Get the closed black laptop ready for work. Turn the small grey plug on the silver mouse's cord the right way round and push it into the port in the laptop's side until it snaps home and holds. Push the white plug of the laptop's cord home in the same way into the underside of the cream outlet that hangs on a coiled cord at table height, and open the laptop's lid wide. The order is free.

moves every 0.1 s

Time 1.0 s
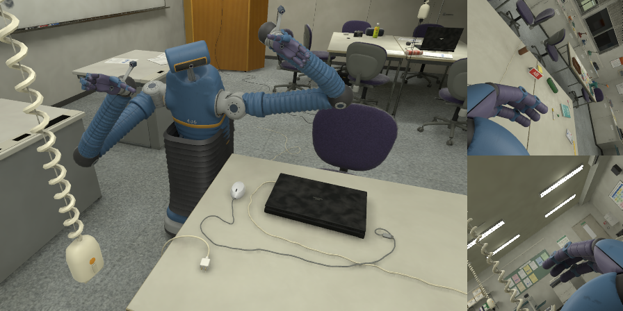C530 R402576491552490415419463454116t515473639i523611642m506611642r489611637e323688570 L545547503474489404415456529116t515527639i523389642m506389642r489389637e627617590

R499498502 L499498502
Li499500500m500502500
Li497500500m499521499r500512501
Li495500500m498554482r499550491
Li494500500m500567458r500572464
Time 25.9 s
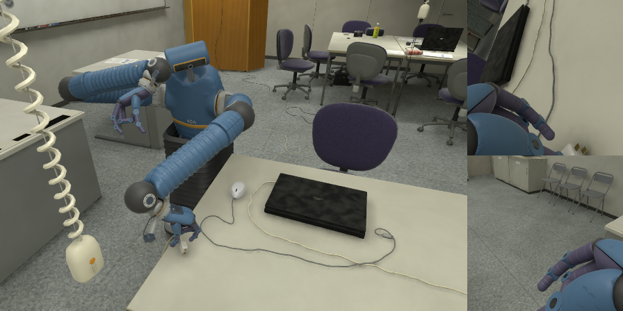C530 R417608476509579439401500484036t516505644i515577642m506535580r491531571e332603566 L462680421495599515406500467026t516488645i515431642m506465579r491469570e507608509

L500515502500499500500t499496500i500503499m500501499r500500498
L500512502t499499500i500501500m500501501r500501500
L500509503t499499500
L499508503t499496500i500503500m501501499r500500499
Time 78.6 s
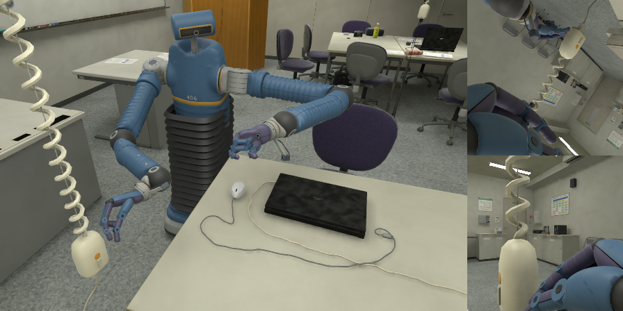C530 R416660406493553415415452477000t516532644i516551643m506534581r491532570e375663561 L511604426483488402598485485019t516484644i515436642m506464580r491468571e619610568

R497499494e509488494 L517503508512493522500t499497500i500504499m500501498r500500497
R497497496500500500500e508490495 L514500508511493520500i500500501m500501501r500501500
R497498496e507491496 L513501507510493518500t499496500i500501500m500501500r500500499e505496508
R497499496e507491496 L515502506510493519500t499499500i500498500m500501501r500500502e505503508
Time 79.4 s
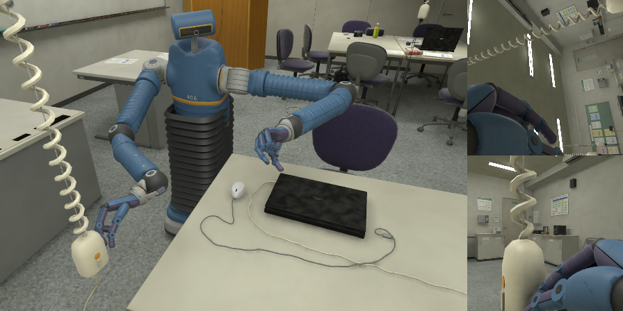C530 R414660401493553416415452477000t516532644i516551643m506534581r491532570e375655558 L532612430505525403581555519018t516483644i515436642m506464580r491469571e626610580

R498499499e505491496 L531508506515486533500
R498498499e505491496 L531510506515485533500
R498496499e506490496 L532509506514484533500
R498498499e506491497 L533511506514484532500
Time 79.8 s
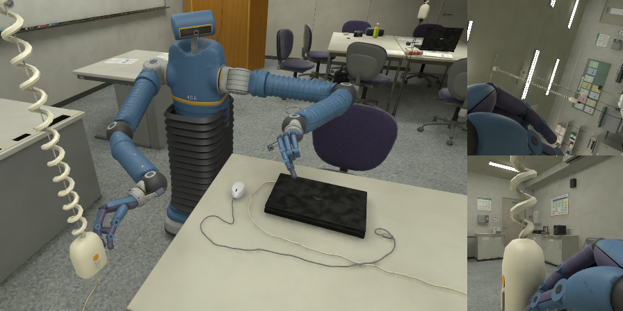C530 R413660400493553416415452477000t516532644i516551643m506534581r491532570e374651557 L546619432507550414539578548018t516483644i515436642m506464580r491469571e628613585

Re505490497 L534512506514483532500
R498498499 L533513506513481532500
R498497499e508492496 L533513506513480531500
R499498499e507491496 L534515505513479530500
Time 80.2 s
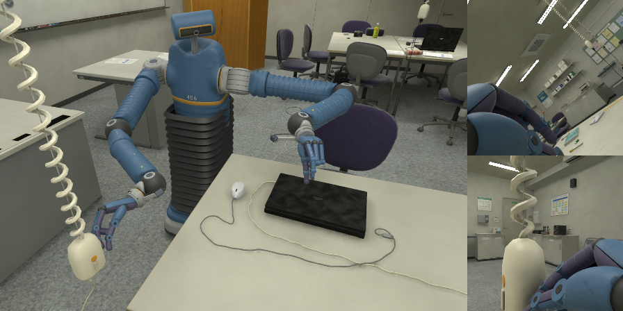C530 R413660399492553416415452477000t516532644i516551643m506534581r491532570e374648556 L560627435500569427485572568018t516483644i515436642m506464580r491469571e630614589

R499497499e507490496 L534515505512478530500
R499497499e508491497 L534516506512477529500
R498498500e508492497 L534517506513476528500
R498498500e509492497 L534518506513475527500
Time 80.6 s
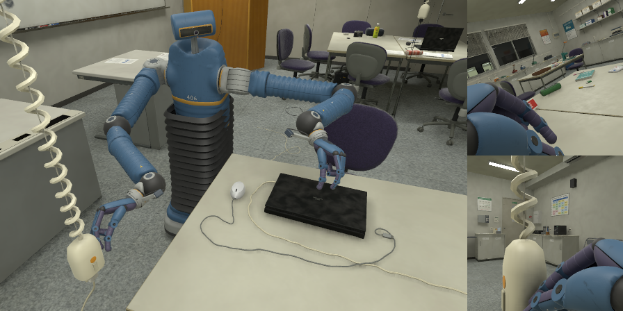C530 R412660398492553416415452477000t516532644i516551643m506534581r491532570e373644555 L575636437489579440436541565018t516483644i515436642m506464580r491469571e631615590

R498498500e509492497 L534519505513473525500
Re508493497 L535519505513472524500
R500498503 L534520505514471522500
R502498506e503495498 L534521506514470520500
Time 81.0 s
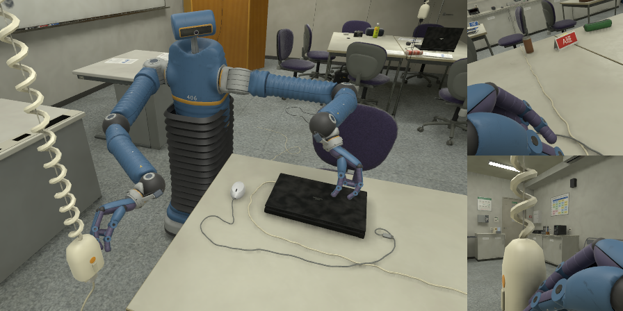C530 R413660398493553416415452477000t516532644i516551643m506534581r491532570e373641555 L590646440483585451406501535018t516483644i515436642m506464580r491469571e629613587

R503497509e500493498 L533521506515469518500
R504497512e499495499 L533521505516468516500
R504498512e500499500 L533521505517467513500
R502498509 L532521504518467509500
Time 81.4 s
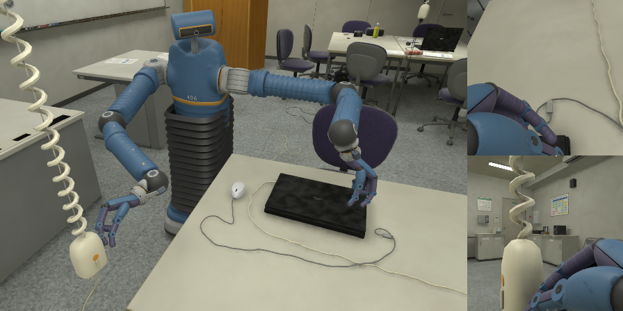C530 R414660402493553416415452477000t516532644i516551643m506534581r491532570e369639555 L605657442483592464404476484018t516483644i515436642m506464580r491469571e625610579

R501498505 L530522504518466505500e474486458
L528522503519466501500e469484454
L526519503518469498500e467488454
L522516502515473495500e466494455
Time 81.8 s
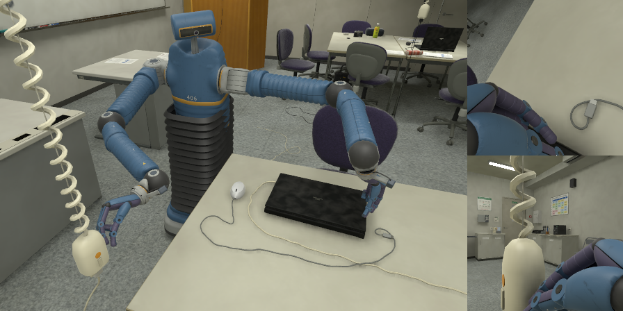C530 R415660403493553416415452477000t516532644i516551643m506534581r491532570e368639555 L617668444494599484424485436018t516483644i515436642m506464580r491469571e615604563

L518513502512477494500e467497459
L514510502510480494500e468502463
L511509503508484494500
L509508502506487495500
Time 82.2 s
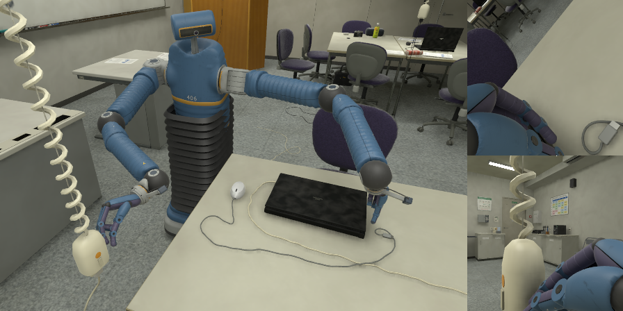C530 R415660403493553416415452477000t516532644i516551643m506534581r491532570e368639555 L624673445504600497443500418018t516483644i515436642m506464580r491469571e604604550

Rt499499499 L506504501504491496500
L504501502503494498500
R500498502t499499499 L502499502501497499500
L500499502500499499500
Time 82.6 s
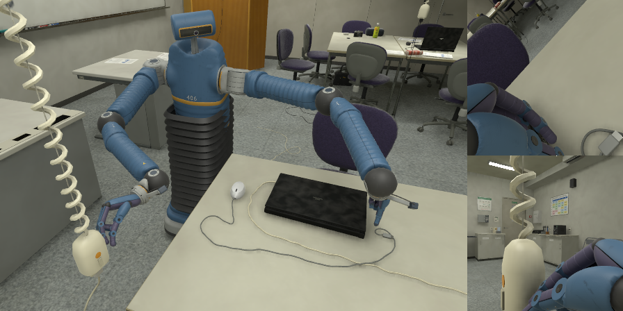C530 R415660403493553416415452477000t517533644i516551643m506534581r491532570e368639555 L626675445508600502452505413018t516483644i515436642m506464580r491469571e599605546

hold
L499497502
hold
hold
L504501499t499497500i500503500
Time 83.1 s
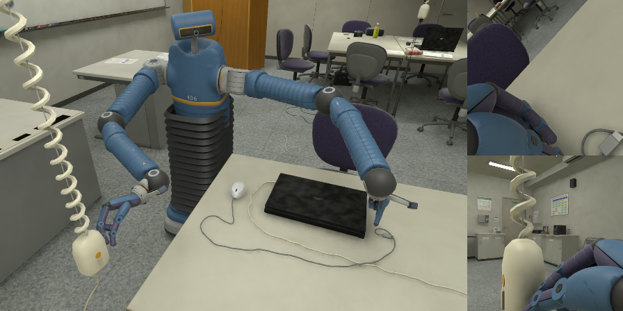C530 R415660403493553416415452477000t517534644i516551643m506534581r491532570e368639555 L626675445508600502452505413018t516483644i515436642m506464580r491469571e599605546

Rt498498500 L508505496500499500500i500503499
R499498501 L513510494t499495501i500504499m501501498r500499497
L516514492499499500500t499497500i500501500m501501501r500500499
L515514493499499500500i500501500m500501500
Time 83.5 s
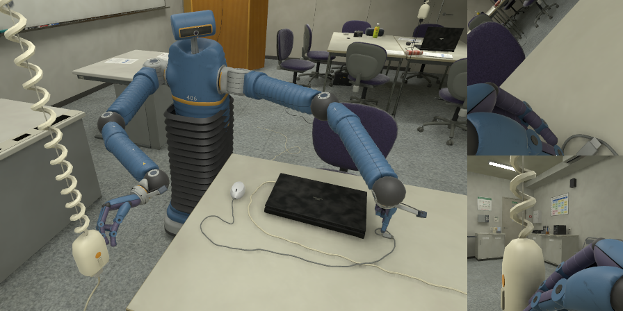C530 R415660403493553416415452477000t516532644i516551643m506534581r491532570e368639555 L632680442508600502453505412013t517480645i515439642m507464579r491468569e594609541

L510512495t498498500i500502500m500501498r500500499
L505511499t498499499i499499500m500502501r500500501
L501509502t499497500i500502499m500502500r500500501
L500508502t499499500i500498501m500501501
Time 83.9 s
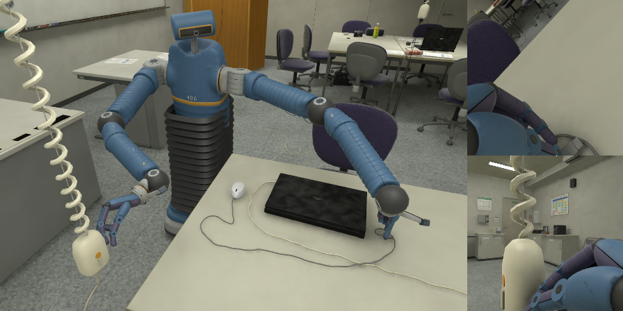C530 R415660403493553416415452477000t516532644i516551643m506534581r491532570e368639555 L635687440508600501453505412013t516480645i515440641m506465579r491468570e590613538

L500507502
L499506502
L499504502
L498503503t498499500
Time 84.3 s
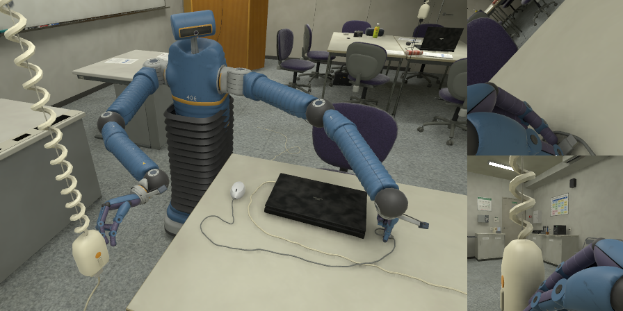C530 R415660403493553416415452477000t516532644i516551643m506534581r491532570e368639555 L635689440508600501453505412013t516479645i515438643m506464580r491468570e589615537

L498504503i499503500
L499504502t498496500i500506500
Li500507500
Lt498495500i500507499
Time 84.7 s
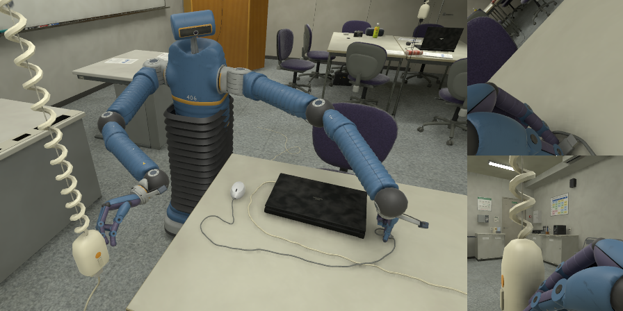C530 R415660403493553416415452477000t516532644i516551643m506534581r491532570e368639555 L635689440508600501453504412011t516479645i515442643m506464580r491468570e590615537

Li500507499
Li500507499
Lt499495500i500506500
Li500501500
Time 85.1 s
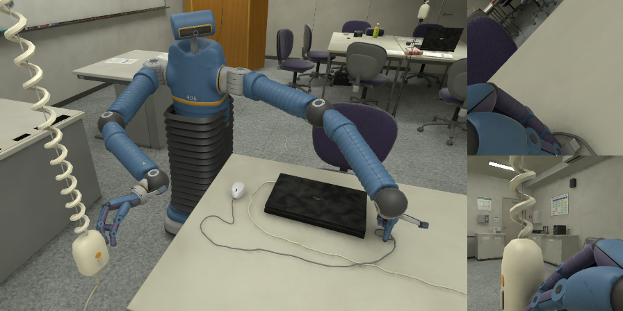C530 R415660403493553416415452477000t516532644i516551643m506534581r491532570e368639555 L635689440508600501453504412007t516479644i515448643m506464580r491468570e589615537

Lt499489500i501510495
Lt501466497i505528484m500501497r500500497
Lt503445489i508542470m500500496r500500496
Lt503439486i509543467
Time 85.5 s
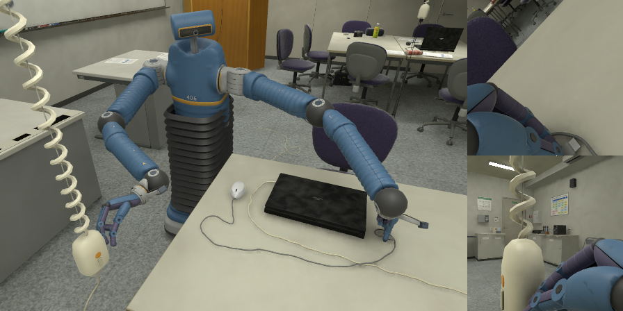C530 R415660403493553416415452477000t516532644i516551643m506534581r491532570e368639555 L635689440508600500453504412004t517477644i515451641m506464578r491468568e589615537

Lt503439485i509544467m500500496r500499496
Lr500499496
Lt504442485i509546466m501500496
L500503504t504446487i510550464m501500496r500499497
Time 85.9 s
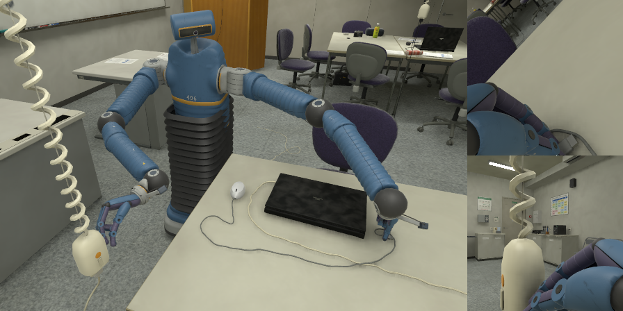C530 R415660403493553416415452477000t516532644i516551643m506534581r491532570e368639555 L635689440508600500453504412001t516469644i515444642m506462576r491467563e589615537

Lt504449487i510552462r500499497
Lt504447485i510551464m500500496r500499497
hold
Lm500500496r500498498
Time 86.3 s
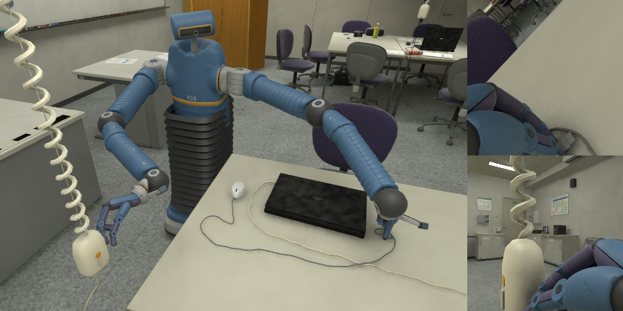C530 R415660403493553416415452477000t516532644i516551643m506534581r491532570e368639555 L635690440508600501453504412000t516466644i514442642m506461574r491466559e589615537

hold
hold
L500502504t504451487i510555464m500500496
hold
hold
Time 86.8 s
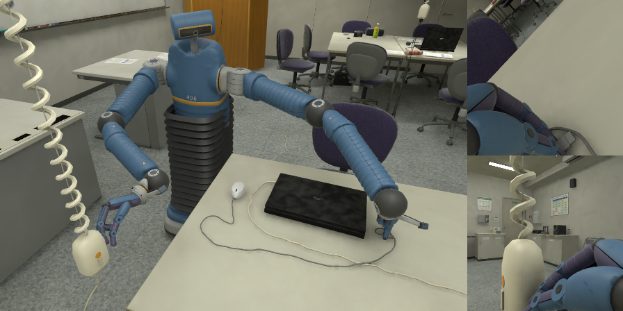C530 R415660403493553416415452477000t516532644i516551643m506534581r491532570e368639555 L635689440508600501453504412000t515465644i514440642m506461572r491464558e589615537

hold
R502497507 L500498504
R505495513 L500493504
R508493519 L499485503i511558462e490497494
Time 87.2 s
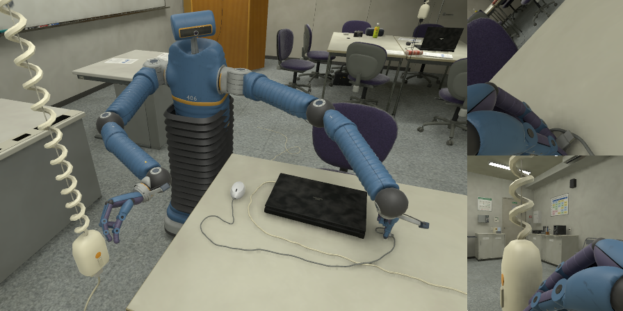C530 R416659405493553416415452477000t516532644i516551643m506534581r491532570e366640556 L635689440508600501453505412000t515463644i514438642m506460572r491464558e590615537

R511492524 L498477503500502500500
R517492526501498499500e496501501 L499478504500508501500
R524493525503496497500e499500500 L501486507501514502500t505456487i512559461
R529492523505494496500e503501499 L502491507501520503500
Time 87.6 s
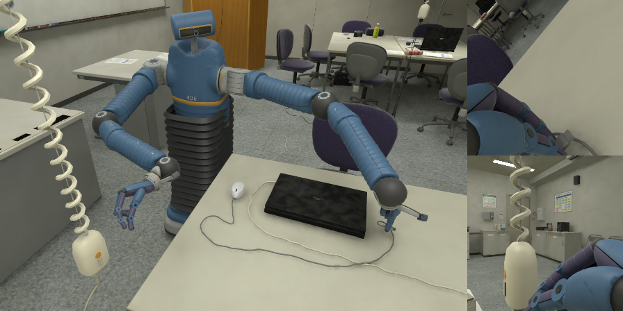C530 R426657416497556417415455473000t516532644i516551643m506534581r491532570e362639557 L635682441506600501440504420000t516462645i514438642m506460572r491464558e595609542

R533492522506493495500e506502499 L502493507501524503500
R535493522506492495500t499499499e507502499 L503495507501525503500
R535493522506492495500e508503499 L502495507501525504500
R534493521506492495500t499499499e509503498 L502495507501525504500
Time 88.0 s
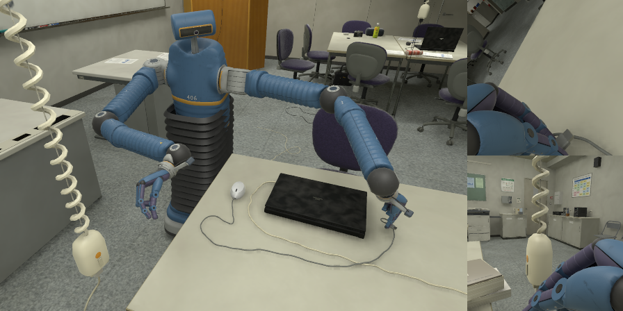C530 R442654425511562423416464459000t517533644i516551643m506534581r491532570e361640557 L636680443501600502415502448000t516462645i513438642m506461572r491464558e606606552

R534492521506492495500e510499497 L502496507500526504500
R535492522505492495500e508483495 L503498507500526505500
R535491522505492495500e506467494 L503498508500525505500
R533492522506493495500e508475495 L503498508499525505500t503456486m501501497
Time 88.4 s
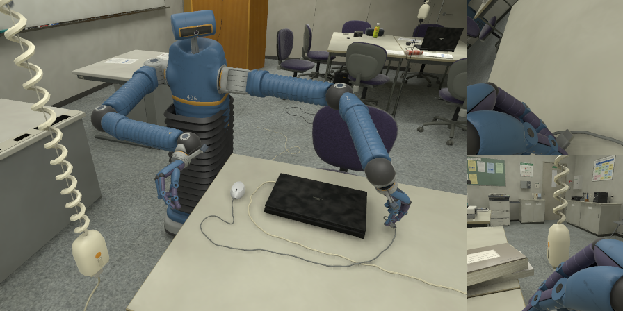C530 R458652435524567429419474447000t517534644i516551643m506534581r491532570e362632555 L638680446495600503401496484000t516462645i513438642m506461572r491464558e615606564

R534493521506492495500e511482495 L503499507499525505500
R535494521506492495500t498498500e513481495 L503499506499525505500
R534492521506492495500e514488496 L502498506498525506500t502458488i512561460
R534495522506492495500e516501497 L502498507498525506500
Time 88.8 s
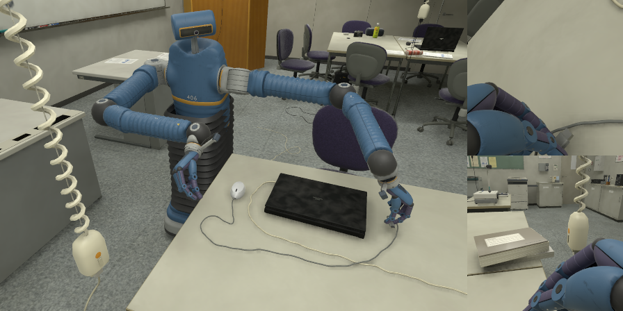C530 R474650444537570439424485437000t516532644i516551643m506534581r491532570e365624554 L639680448488599505403488522000t516461643i513437642m507460571r491464558e623610575

R535500522506492495500e517504497 L503499508498525506500
R535501520506492495500e517489496 L503499507497525507500
R534502521506492495500e517490496 L503498507497524507500
R534502522506492495500e518501497 L503497506497524507500
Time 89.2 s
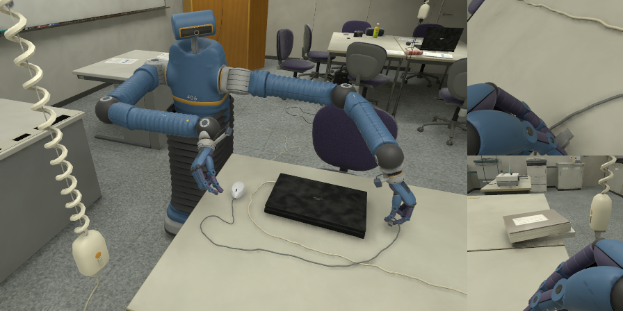C530 R491652453549572450431496427000t516532644i516551643m506534581r491532570e370621553 L640681451481598507420480556000t516461643i514436642m507460571r491464558e628614585

R534504521506492495500e518509498 L502498506497525507500
R534503520506492495500e520512498 L503499507497525507500
R536503521506492495500e521500497 L503499507496524508500
R535503521506493495500e521490497 L504498507496524508500
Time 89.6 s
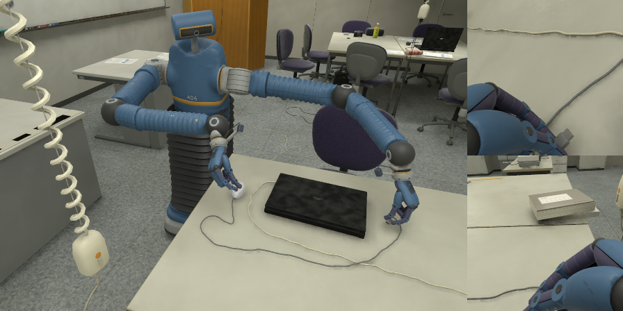C530 R505654461558572461439506421000t516532644i516551643m506534581r491532570e376623552 L641681453475596511444477579000t516461643i514436642m507460571r491464558e631616591

R535502521505492495500e521496498 L503498506496524508500
R534503521505492495500e521508499 L502498506496524508500
R534505521506492495500e523512499 L502499506495524508500
R535505521506492495500e525513499 L502498506495522508500
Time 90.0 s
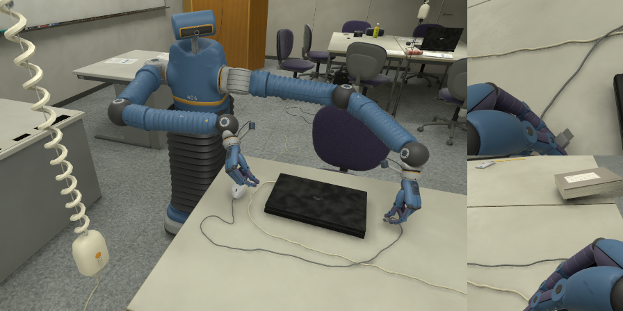C530 R523657471568570476451519415000t516532644i516551643m506534581r491532570e383623551 L642682455468593516483478596000t516461643i514436642m507460571r491464558e631617591

R533504519505493495500e524513500 L502498506496520507500
R527508515504495496500e521514501 L502498506496519507500
R518512509502497497500e519513501 L502498506496518507500
R512517504501498499500 L501498506496518507500
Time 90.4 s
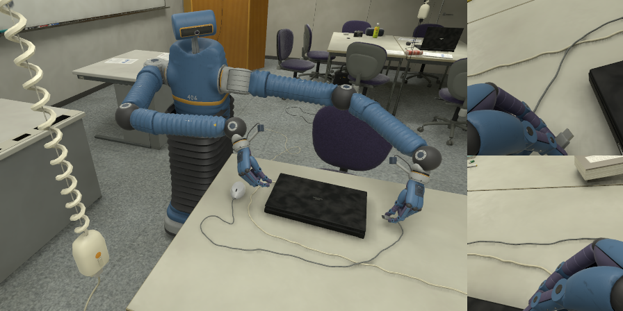C530 R534662476572567484458525413000t516532644i516551643m506534581r491532570e389628551 L643682457463591520513483598000t516461643i514436642m507460571r491464558e629615586

R507519501 L500498505496518507500
R505520500 L501498505496518507500
R506520500 L501498505496517507500t502459489i512562459
R505516501e513510501 L500498505496514505500e482508469
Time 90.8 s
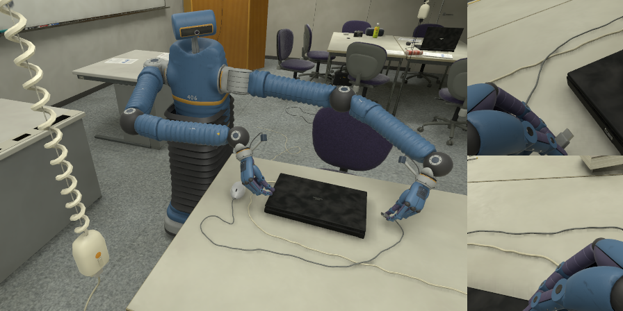C530 R537671476572567485458525413000t516532644i516551643m506534581r491532570e393634552 L644682459460588524538492592000t516461644i513437642m507461571r491464558e624614576

R503510501e510506501 L500498505497510504500e485511474
R501504501 L499498505499505502500e489509480
hold
hold
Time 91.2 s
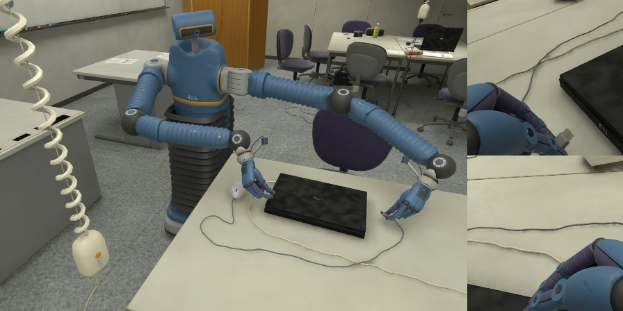C530 R538673476572567485458525413000t516532644i516551643m506534581r491532570e394635552 L644682459459588525545495589000t516461644i513436642m507461571r491464558e622616573

L498497502501500500500
hold
Lt501459487i512562458m500501497
hold
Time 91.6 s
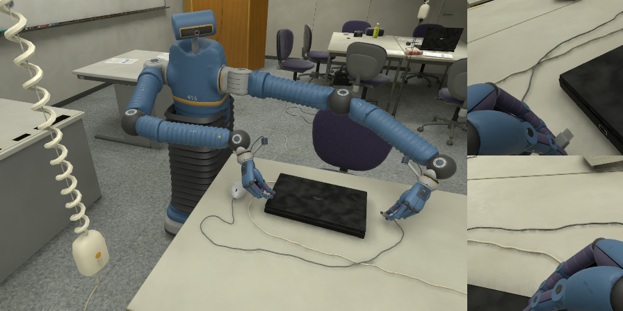C530 R538673476572567485458525413000t516532644i516551643m506534581r491532570e394635552 L644682459459587526545494589000t515461644i514437642m506461570r491464558e622616572

hold
hold
R499500501 L497498504498500497500
R499504501 L494499506495500494500
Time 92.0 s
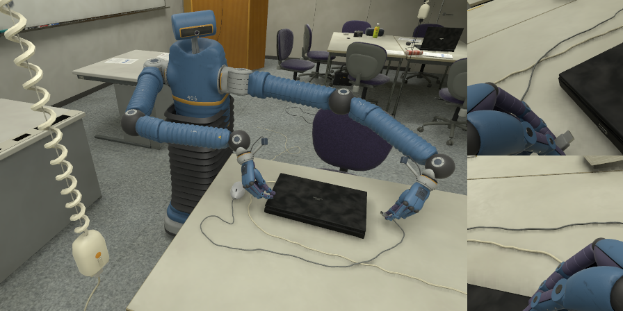C530 R538674476572567485458525413000t516532644i516551643m506534581r491532570e394635552 L644682459461588525545494589000t514462643i514437642m506461570r491464558e623616574

R500507502 L492500508493500491500
R500509502 L489502508491500489500t504456488i512562458
R499509502 L488502508490499487500
R499508501 L488502509490499487500
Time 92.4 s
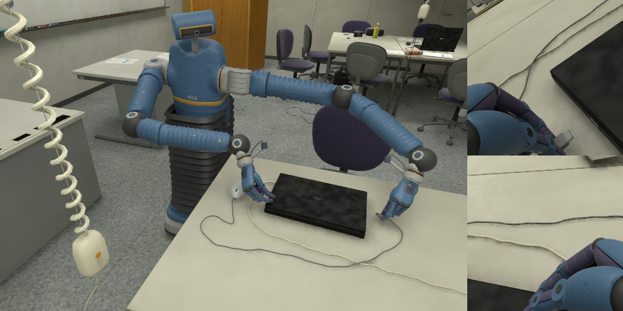C530 R538679476572567485458525413000t516532644i516551643m506534581r491532570e394638553 L641685462478597512544499590000t514460644i513436642m506461570r491464558e631617591

R499505501 L487501508491500489500
R499504501e507502501 L487502508493500491500
R499503501 L487501506495500493500
R500504501i499502500 L488500506497500496500
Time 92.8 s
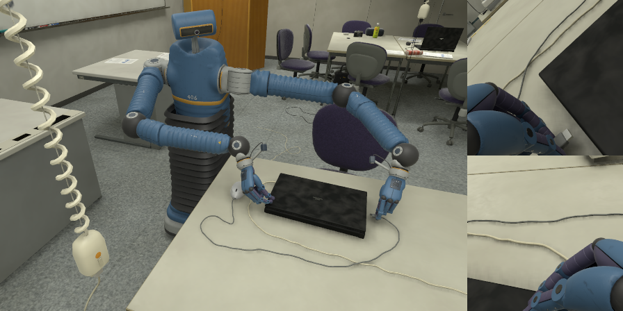C530 R538680476573567484458525413000t516532644i516549642m506534581r491532570e394639553 L636686464491600502544502590000t514459644i513435642m506461570r491464558e635618602

R500505502i499503500 L490499505499500498500
R500505502i498505501 L493499504499500498500
hold
R500504502i497507503
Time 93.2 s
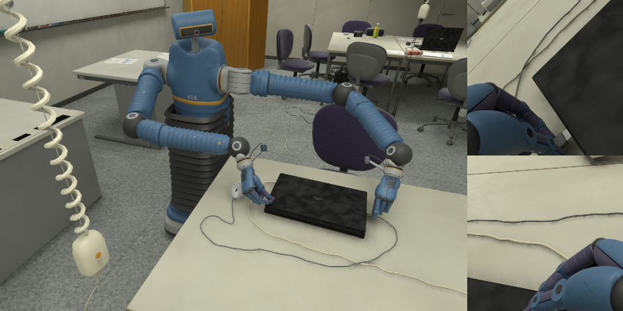C530 R538681476573567484458525413000t516532644i516547640m506534581r491532570e394639553 L634687465493600501544502590000t514459644i513435642m506461570r491464558e636619605

Ri497508504
Ri497509504 L499497501
Rt499500499i497510504
Ri497511505
Ri497512505
Ri497513505 L499498500
R500505502
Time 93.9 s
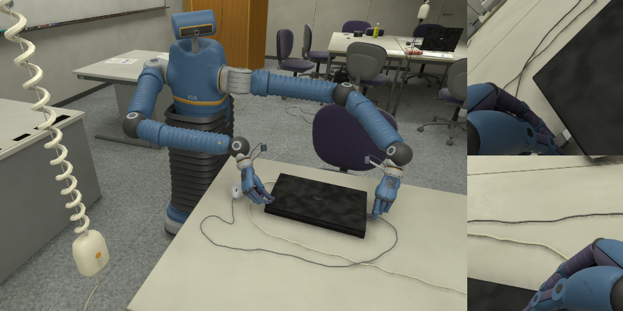C530 R538680476573567484458525413000t516533644i516548640m506534581r491532570e394639553 L634687465493600501544502590000t514459644i513435642m506461570r491464558e636619605

Ri497514506
Ri497515506 L499497501
Ri497516506m499500500
L498497502t505459487i513565457
Ri497517506 L497497503500498499500
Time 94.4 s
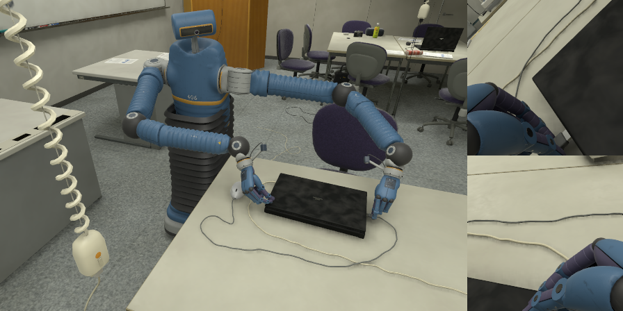C530 R538680476573567484458525413000t516533644i516548641m505534581r491532570e394639553 L634687465493600501543502590000t515460644i513435642m506461570r491464558e636619605

Rt499498500i497518506 L497497503
L496498503499499499500
Ri496519506m499500500
L497499502500500500500
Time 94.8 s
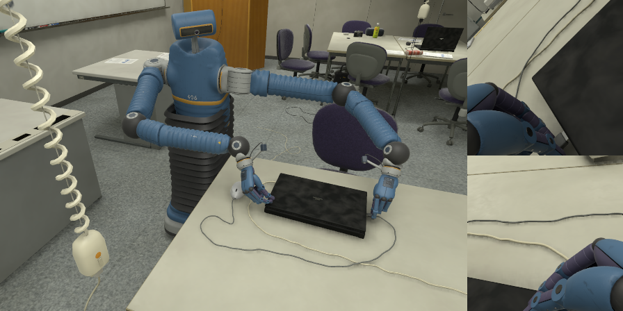C530 R538680476573567484458525413000t516532644i516548641m505534581r491532570e394639553 L633687466494600500542502591000t514460644i513435642m506461570r491464558e636619606

Ri496520506 L496499502
Ri496521506m499500500 L496500502
hold
Rt499500500i497522506m499500500 L495499502
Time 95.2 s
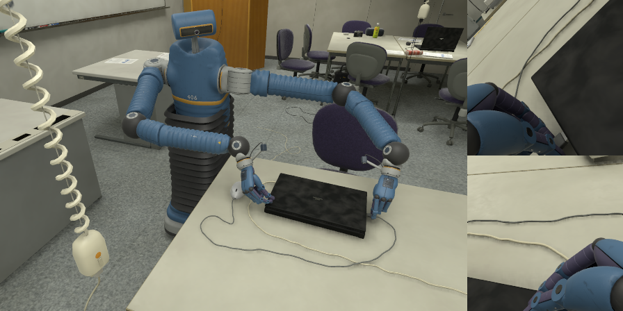C530 R538680476573567484458525413000t516532644i516548641m504535581r491532570e394639553 L633687466494600500541502591000t514460643i513435642m506461570r491464558e636619607

Ri497523506m498500500 L495498502
Rt499500500
Ri496524506
Rm498500500
Ri496525505
Ri496526505m497500500
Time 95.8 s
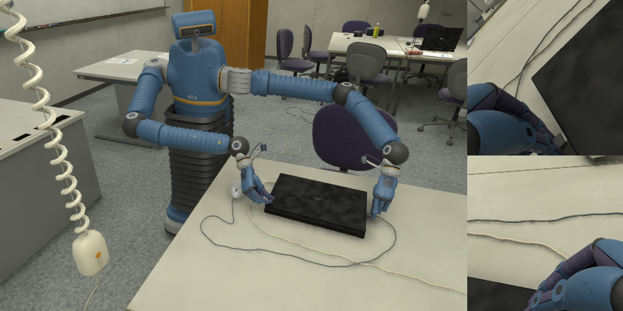C530 R538680476573567484458525413000t515532644i517549641m503535582r491532571e394639553 L633687466494600500541502591000t513460643i513435642m506461570r491464558e636619607

Ri497526506
Ri497527506m497499499
Rm496499499 L498498501
Ri497528506 L499499500
Ri496528506
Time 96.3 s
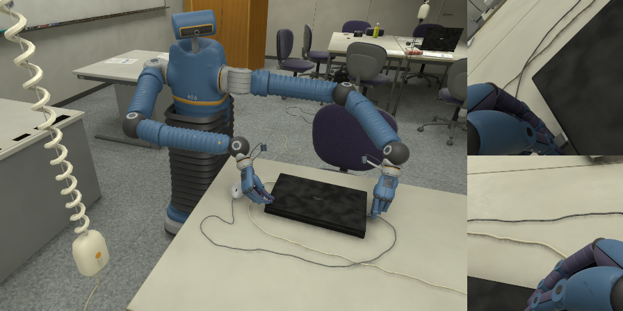C530 R537681476573567484458525413000t515532644i518549641m501536582r491532571e394639553 L633687465494600500541502591000t514460643i513435642m506461570r491464558e636619606

Ri495528506
Ri494528506
hold
Ri493527506 L497499502
Ri492527505 L496499502
L496498502
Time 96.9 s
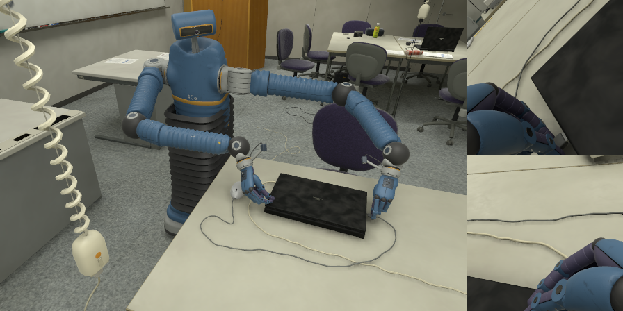C530 R538681476573567484458525413000t515532644i518549641m501536583r491532571e394639553 L633687465494600500541502591000t514460643i513435642m506461570r491464558e636619606

L496498502
hold
Lt507459488i514564456
hold
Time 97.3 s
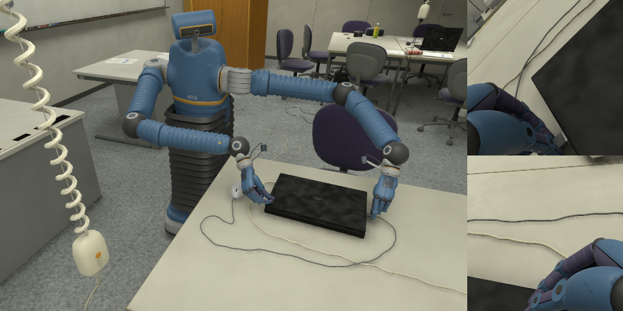C530 R538681476573567484458525413000t515532644i518549641m501536583r491532571e394639553 L633687466494600500541502591000t514460643i513435642m506461570r491464558e636619607

hold
Rr499500500 L499498501501501502500
L501498501501502503500
L501498501501502503500
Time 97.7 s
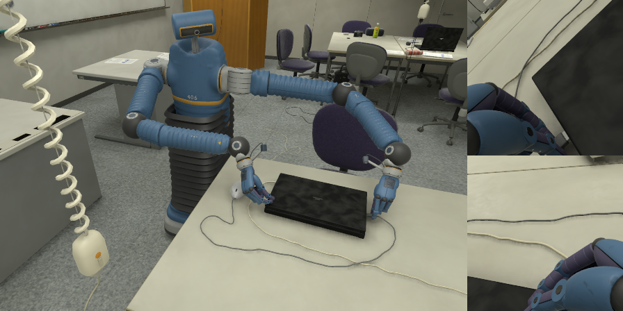C530 R538681476573567484458525413000t515532644i518549641m501536583r491532571e394639553 L634687465493600501542502591000t515461644i513436642m506461570r491464558e636619606

L500498501501502503500
L498498501
Rr501500500 L496498502
L496499501
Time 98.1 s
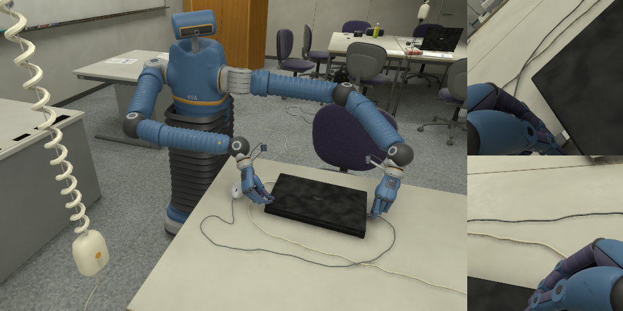C530 R538681476573567484458525413000t515532644i518549641m501536583r490532571e394639553 L634687466490599502544503590000t516461644i513436642m506461569r491464558e636619605

L496500500501500501500
L496500500t504458488i514563457m500501498
L496500500
L496500500
